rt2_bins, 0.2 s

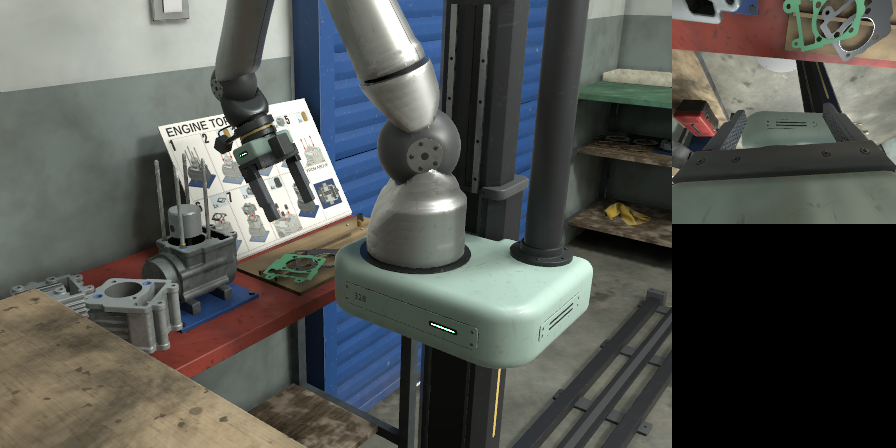R 54 -247 916, -10 46 -88, -98 -20 0, 99. Base. Camera 806 510 1273, -71 -62 -35, -65 76 -1

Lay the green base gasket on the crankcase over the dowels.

0 119 123 119 127 127 97 25 128 128 128
